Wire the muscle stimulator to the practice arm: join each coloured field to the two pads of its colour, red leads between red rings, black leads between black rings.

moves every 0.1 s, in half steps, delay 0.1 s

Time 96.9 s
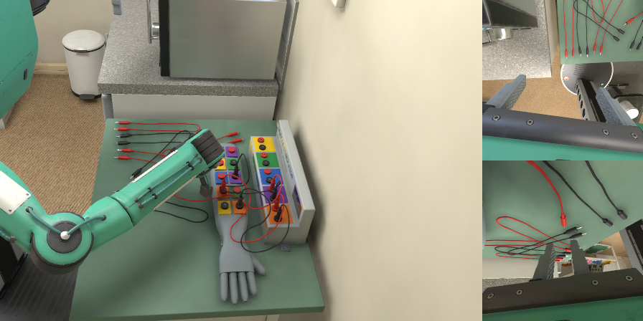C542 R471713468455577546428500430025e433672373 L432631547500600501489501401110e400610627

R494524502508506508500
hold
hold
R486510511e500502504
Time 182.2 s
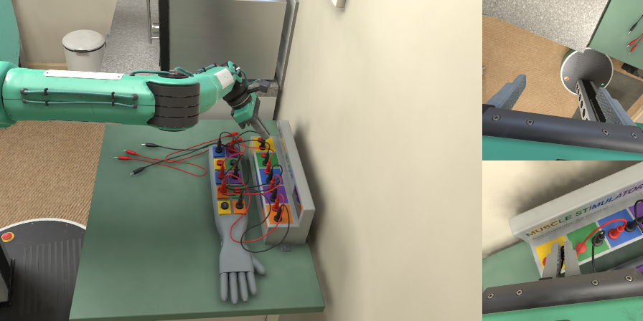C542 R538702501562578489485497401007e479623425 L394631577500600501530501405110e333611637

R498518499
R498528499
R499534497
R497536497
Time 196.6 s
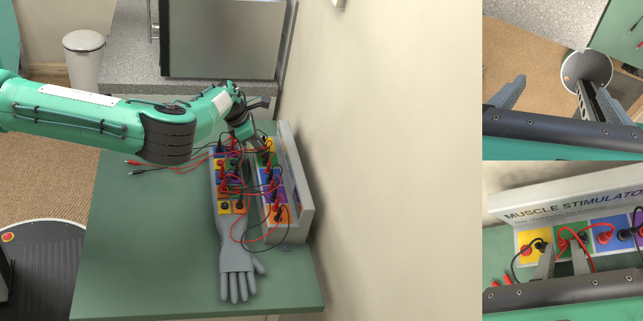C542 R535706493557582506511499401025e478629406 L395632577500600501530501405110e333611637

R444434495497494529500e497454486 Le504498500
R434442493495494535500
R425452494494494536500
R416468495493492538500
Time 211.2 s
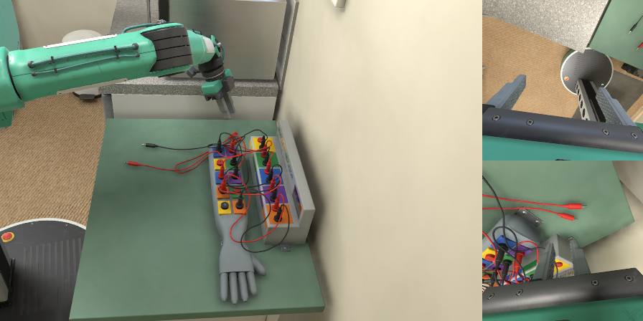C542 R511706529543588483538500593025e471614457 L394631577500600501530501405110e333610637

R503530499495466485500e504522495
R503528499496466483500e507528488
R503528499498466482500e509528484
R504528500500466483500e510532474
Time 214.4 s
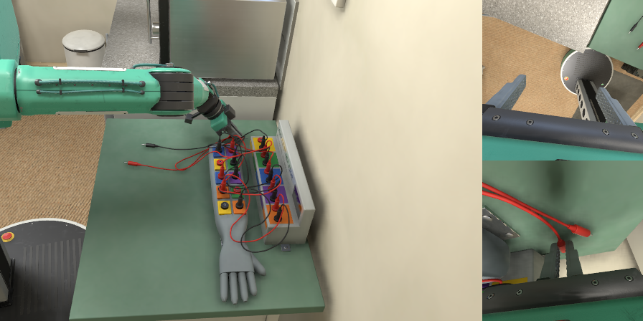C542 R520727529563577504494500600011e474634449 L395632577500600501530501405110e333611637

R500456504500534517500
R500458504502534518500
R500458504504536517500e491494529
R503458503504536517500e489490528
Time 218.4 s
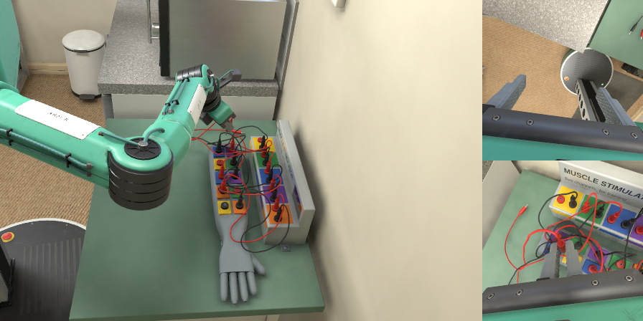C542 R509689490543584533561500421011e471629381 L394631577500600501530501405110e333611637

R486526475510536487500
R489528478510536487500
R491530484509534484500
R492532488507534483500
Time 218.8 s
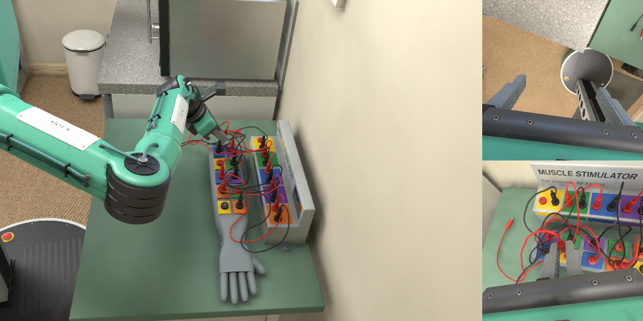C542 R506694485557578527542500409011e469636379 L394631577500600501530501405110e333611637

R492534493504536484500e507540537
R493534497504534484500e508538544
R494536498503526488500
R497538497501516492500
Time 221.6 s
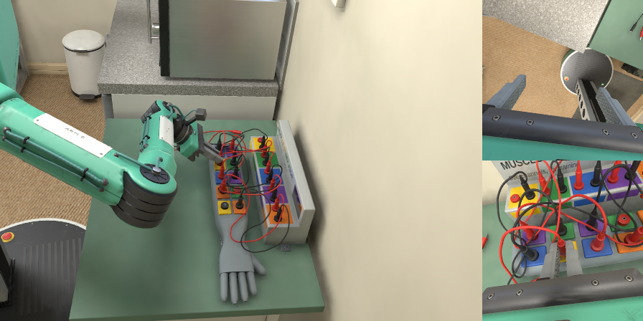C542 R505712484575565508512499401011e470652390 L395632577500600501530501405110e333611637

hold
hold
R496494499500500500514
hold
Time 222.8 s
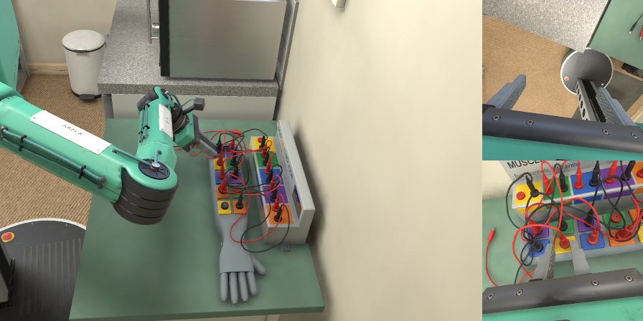C542 R500705484570571509513499401025e471647388 L394631577500600501530501405110e333611637

R462464504493490538500
R460470508493490538500
R457476511492490538500
R455482516492490538500e511480526
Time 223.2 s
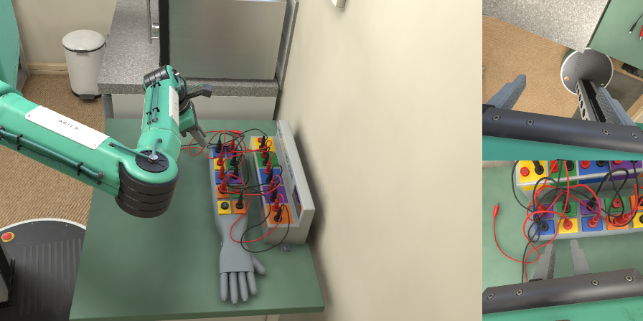C542 R493698485548587509520499402025e472641387 L394631577500600501530501405110e333611637

R455488521492490538500
R455498525489490539500
R455506525489490539500
R459510527490490537500
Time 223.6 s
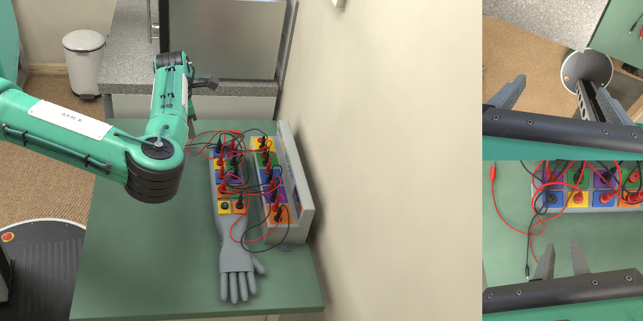C542 R482696490519598505528499404025e474638393 L394631577500600501530501405110e333610637

R461514528488490536500
R463518528488490536500
R463520528488490536500
R463520528486490535500
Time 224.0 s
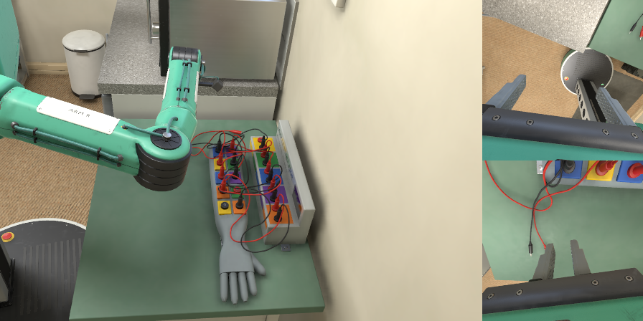C542 R475699496492600496535500406025e476641404 L394631577500600501530501405110e333610637

R464522526486490535500
R464524526486490535500
R466526525484490535500
R465528523482488534500e493524571
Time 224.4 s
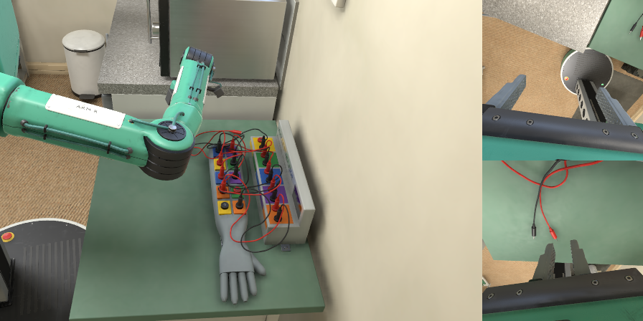C542 R468703502470595486541500409025e476646416 L394632577500600501530501405110e333610637

R467530519482490534500e490526569
R470534516482490534500e489514571
R471540512482490534500e487510575
R475542507483490532500e486508574
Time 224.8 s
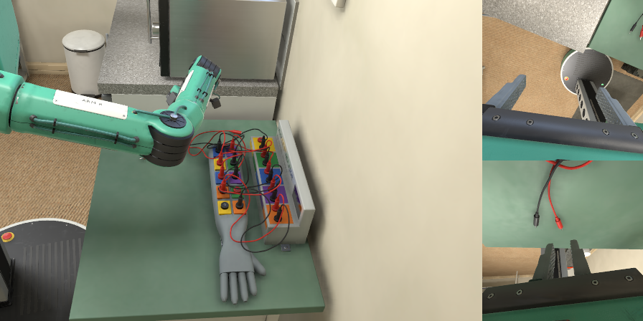C542 R461710507449581472548499412025e474651431 L394631577500600501530501405110e333610637

R480544503481490531500e481510574
R486538499483492528500e481506570
R491532494487492521500e482506557
R496516494494496510500e489504532
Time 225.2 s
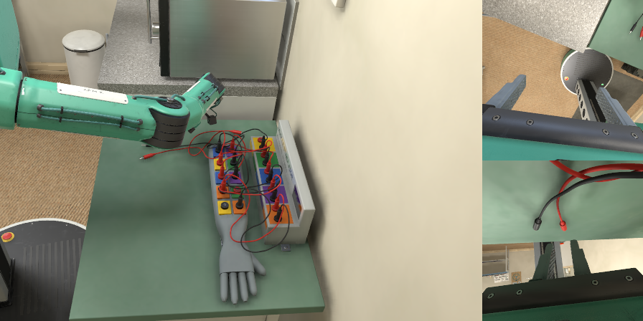C542 R457720508434561457555500416025e471653445 L394632577500600501530501405110e333611637

hold
hold
hold
R485508488
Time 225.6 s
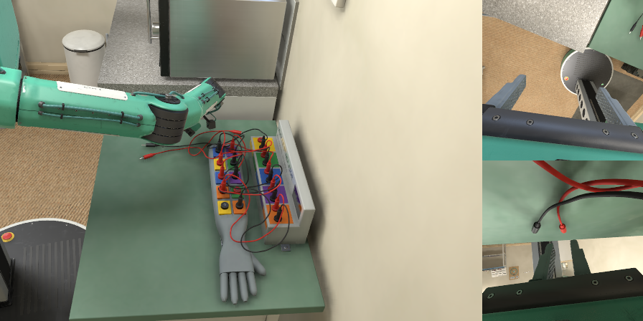C542 R457721507433559455556500417025e470653449 L394631577500600501530501405110e333610637

R471520476
R465528469
R468530472
R477532482
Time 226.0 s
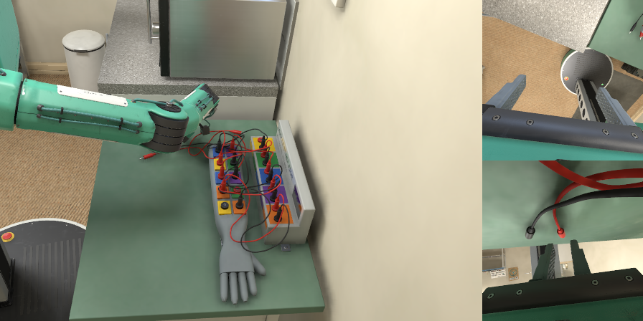C542 R452725503433559455556500417025e470655445 L394631577500600501530501405110e333611637

R487532490
R495518496
R497506497
hold
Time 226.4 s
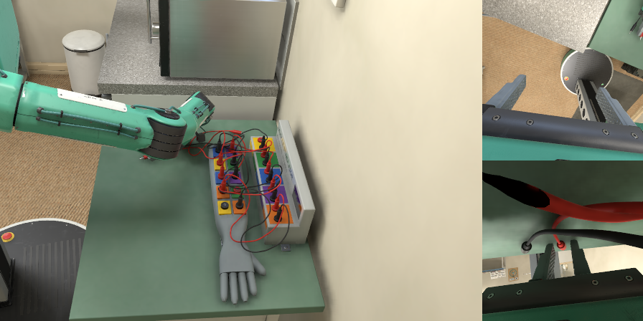C542 R450730502433559455556500417025e469659443 L394631577500600501530501405110e333611637

hold
R497500497500500500475
hold
hold
hold
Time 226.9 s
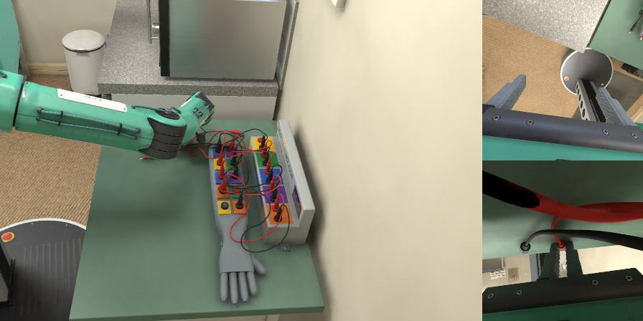C542 R450730501433559455556499417011e469659443 L394632577500600501530501405110e333611637

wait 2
R499470497507504492500e514472480
R505438493513506484500e529444454
R521416485517508474500e535428434
R534418475517510472500e530428424
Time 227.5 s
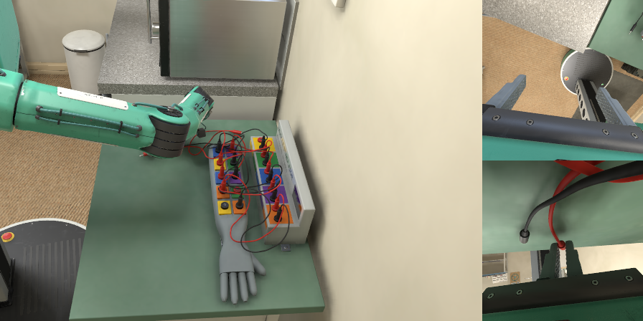C542 R450725501436564459554500416011e472653438 L395632577500600501530501405110e333610637

R547424467518512471500
R556436462518512471500
R564446459517512468500
R565450457517512468500
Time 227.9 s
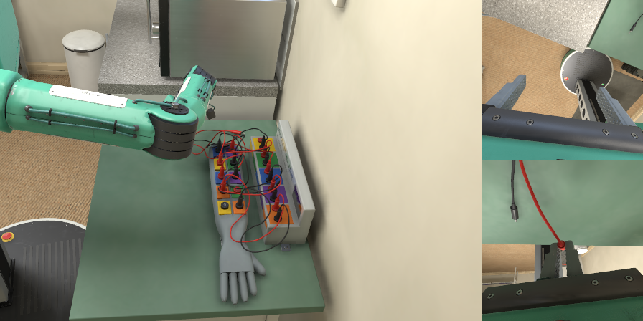C542 R458711496447579471548500412011e478638421 L394631577500600501530501405110e333611637

R565452457515510467500
R565454457513510467500e494450424
R565454457513510467500e490452427
R563454456513510467500e487458430
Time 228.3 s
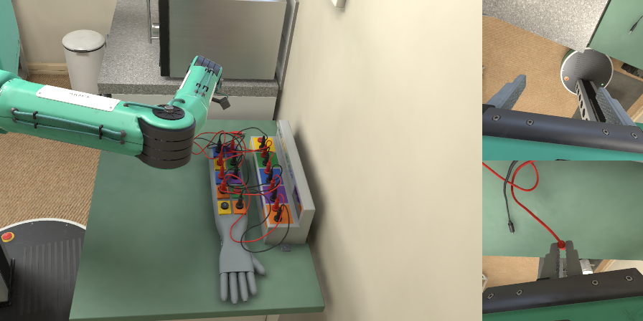C542 R471701488465593484541500409011e477628404 L394631577500600501530501405110e333610637

R563458454513512467500e484466433
R565460455513512467500
R565466455511510466500
R565472455510510463500
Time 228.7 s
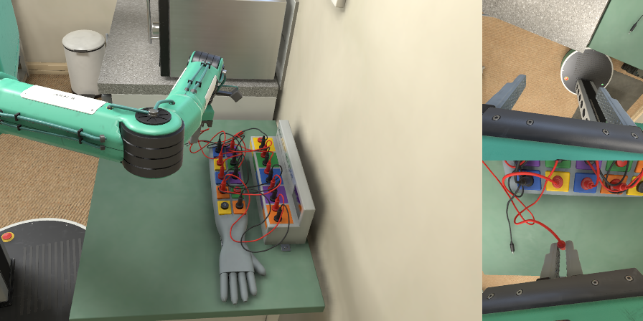C542 R487691478491600497532500405011e474620389 L394631577500600501530501405110e333610637

R567480456510512463500
R568486454510512465500
R568492454510510465500
R568500454508510464500e478502457
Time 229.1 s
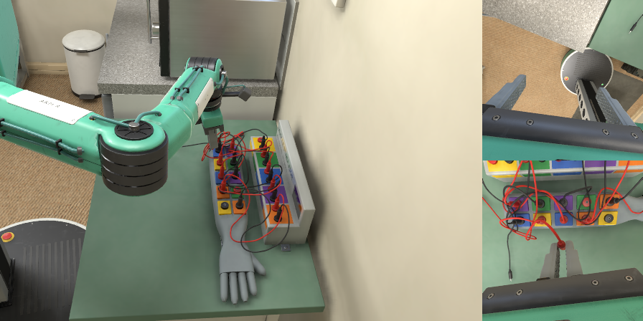C542 R501687468517599504525500403011e469618377 L394631577500600501530501405110e333610637

R562518458508512464500e482510465
R553536463508512464500
R537560472506512464500
R520572482505510465500
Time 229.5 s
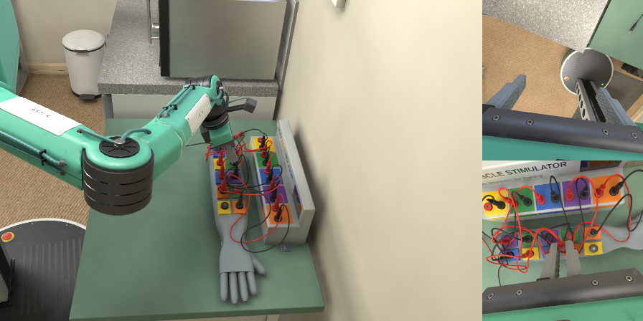C542 R515691460541591507517500401011e465620369 L394631577500600501530501405110e333611637

R503568493504508474500
R497554497502504484500e503530508
R496532500
R497510501501500498500
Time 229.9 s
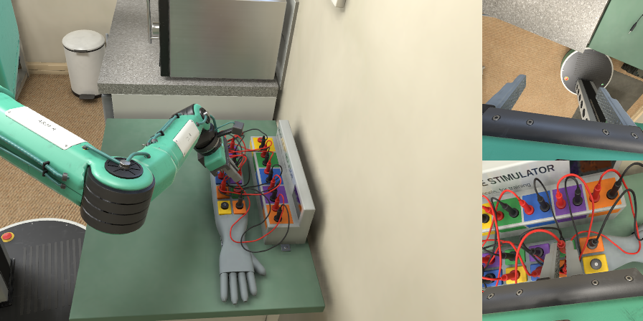C542 R517704457558581507511500401011e464629368 L394631577500600501530501405110e333611637

hold
hold
R500506496
R501514492
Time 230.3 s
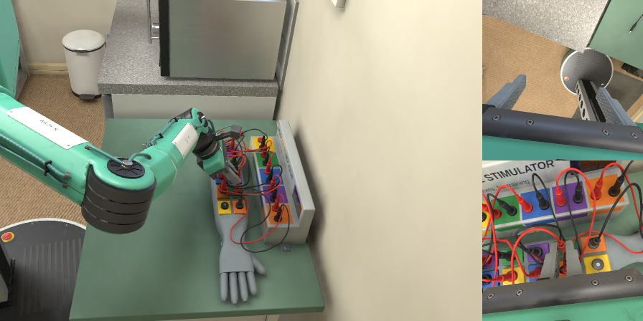C542 R517706458559581507511500401011e465630368 L394631577500600501530501405110e333611637

R502512484
R503504477
R499502470
R497502471
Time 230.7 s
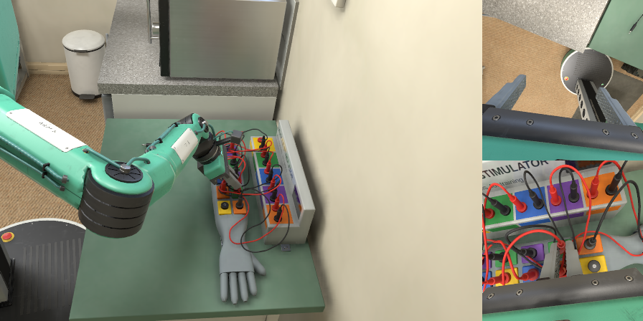C542 R518708455559581507511500401011e463631367 L395631577500600501530501405110e333611637

R505504483
R512504496
R512500509
R502494516
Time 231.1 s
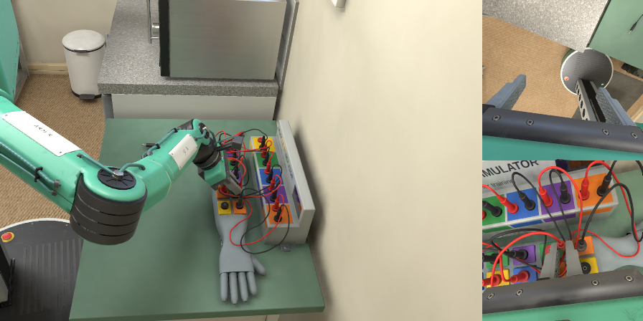C542 R519709452559581507512500401011e462631364 L394631577500600501530501405110e333611637

R492490520
R487492521
R488494519e510498517
R490496515e509494514
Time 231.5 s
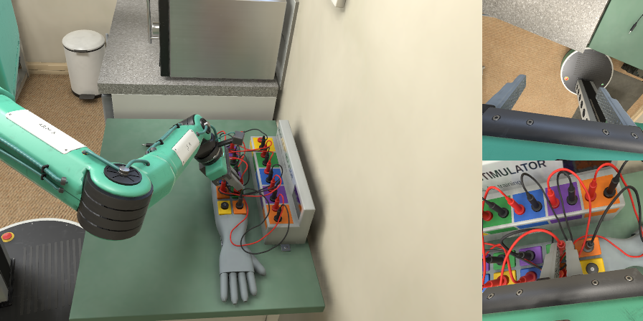C542 R519708455559581507511500401011e464631367 L395631577500600501530501405110e333611637

R493498508
hold
hold
hold
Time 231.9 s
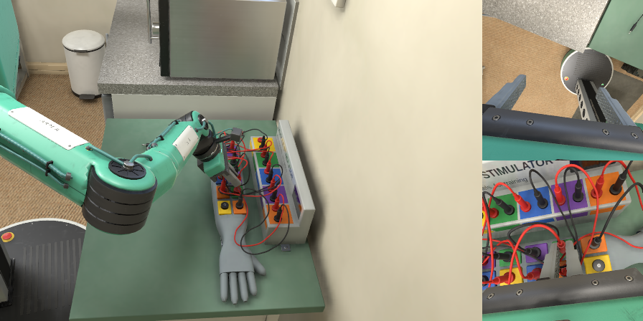C542 R517708458559581507511500401011e465630369 L394632577500600501530501405110e333611637

R498498499498500499500
R498500499496500499500
R498506499
R498514499
R498512499
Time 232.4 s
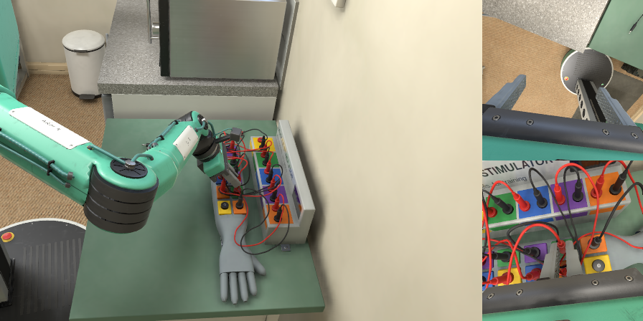C542 R517709458559580505511498401011e465631370 L394631577500600501530501405110e333610637

hold
hold
R496512499
R496522499
R497530497500500500500
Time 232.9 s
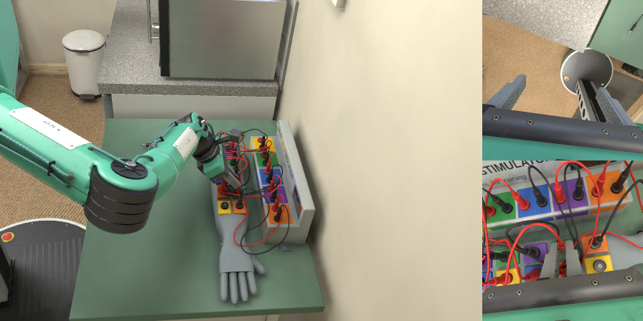C542 R518710458560580506511498401011e465632370 L394631577500600501530501405110e333610637

R494530498
R497532497
R497526497
R497510497
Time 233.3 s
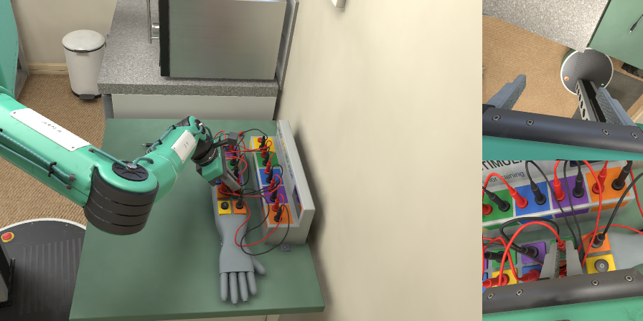C542 R517712458561579505511498401011e465634371 L394631577500600501530501405110e333610637

R497496497
R497494497
hold
hold
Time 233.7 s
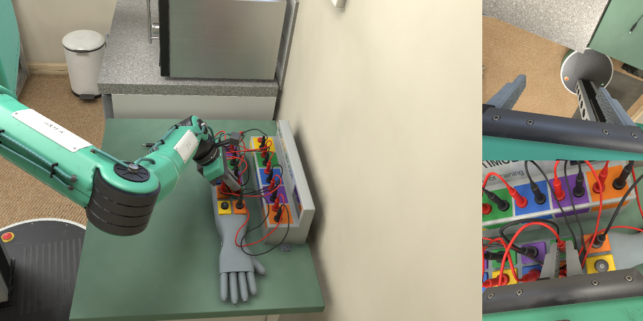C542 R518712458559580505511498401011e465633370 L395632577500600501530501405110e333611637

hold
R497494497501500498514
hold
hold
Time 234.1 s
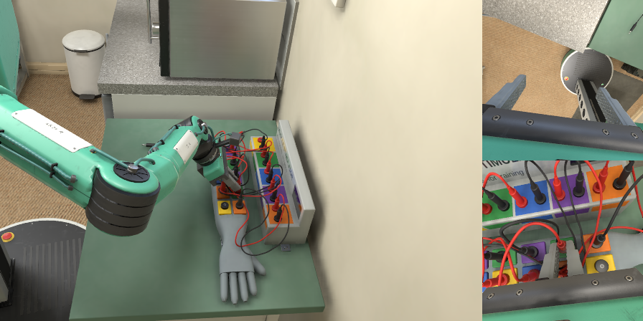C542 R518712458559580505511498401013e465633370 L395631577500600501530501405110e333610637

hold
R497496501
R487476499499502502500e502486501
R477454499500508504500e503472499
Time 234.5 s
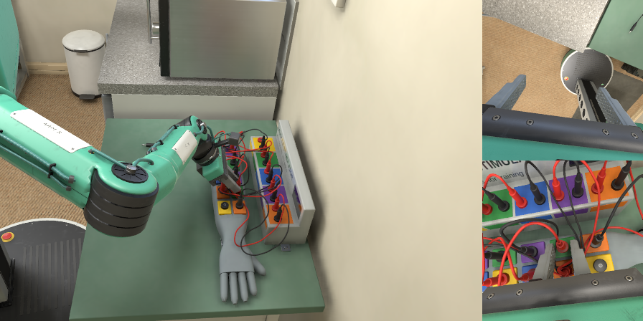C542 R517712457560580505511498401025e465633370 L394631577500600501530501405110e333610637

R474444500500518511500
R474446505500528515500
R478450513499534519500
R479454520501536520500
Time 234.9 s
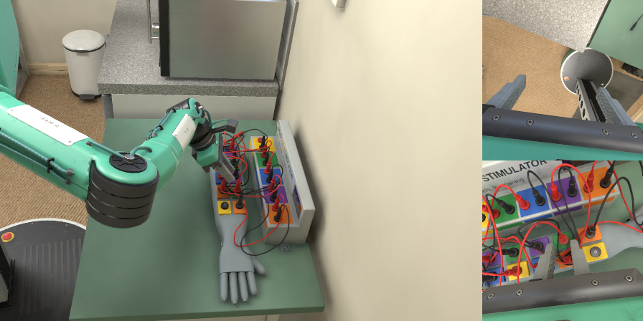C542 R513703458556583500502499400025e466628371 L394631577500600501530501405110e333611637

R484460530503536519500
R487464538506536517500
R491472544506534517500
R494480547506534517500e524492563
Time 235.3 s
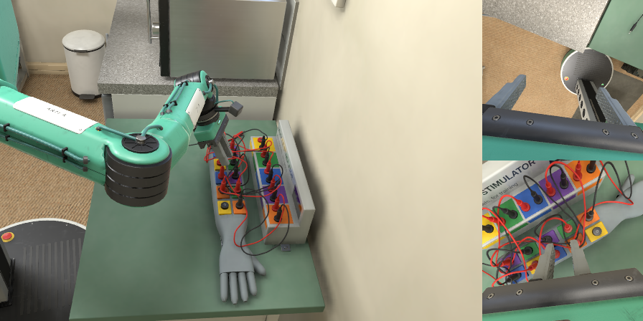C542 R509693464541590488474499404025e471625381 L394631577500600501530501405110e333611637

R499488551508534518500
R503490553510534517500
R503496553510536517500
R503498551511536515500
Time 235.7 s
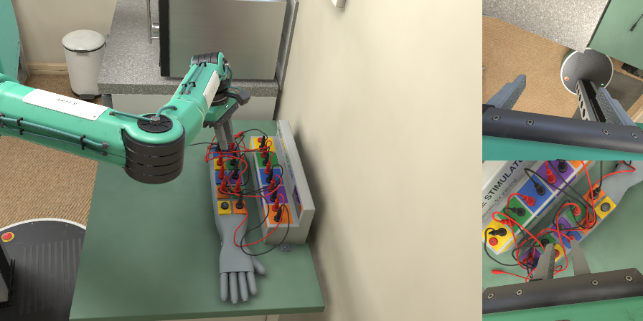C542 R509690475526595485451499413025e475625393 L394631577500600501530501405110e333611637

R505498552512534513500
R505498553514534514500
R503500553515534512500
R505498552516534513500
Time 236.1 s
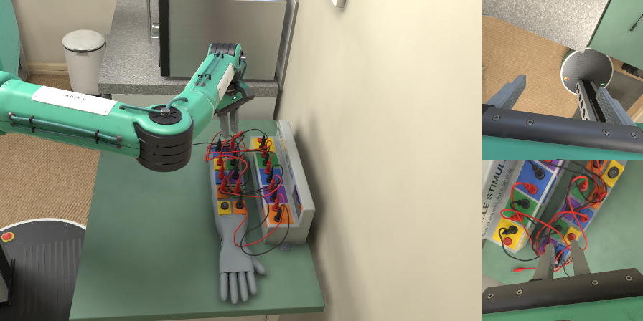C542 R510690487511599488430499428025e477628404 L394631577500600501530501405110e333611637

R505498552517534511500e503510536
R505498552518534509500
R505496552516534509500
R503498551518534509500
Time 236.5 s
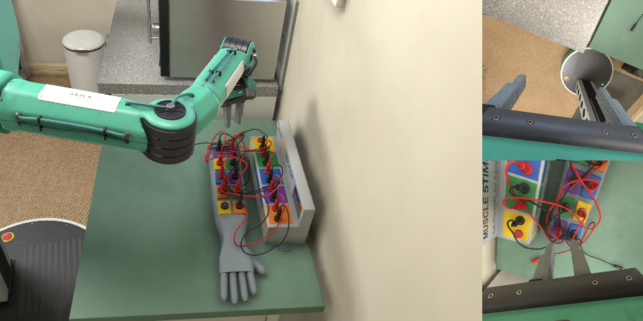C542 R512690498501600498415500448025e478631412 L394632577500600501530501405110e333611637

R505500552519534507500
R505500553519534506500
R505500552520534504500
R503500551520534504500
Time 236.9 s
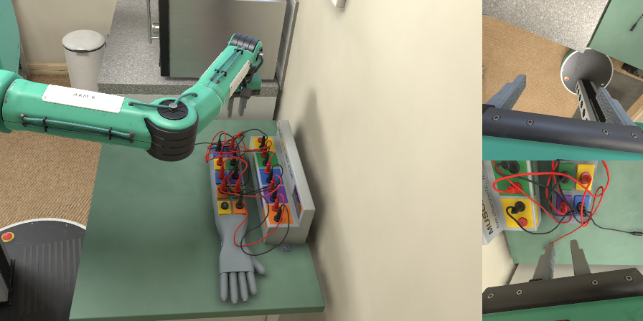C542 R513690510497599510404500471025e478634418 L394631577500600501530501405110e333611637

R503506551520534504500
R505508552521534502500e497516518
R504514549520534499500
R502518544520534499500
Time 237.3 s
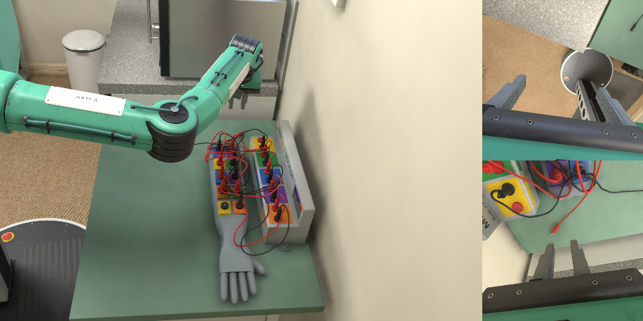C542 R514692521499597525400500496025e478638421 L394631577500600501530501405110e333611637

R502520529515526500500
R501514513512516498500
R501512507508512497500
R497512512507510499500e493532508
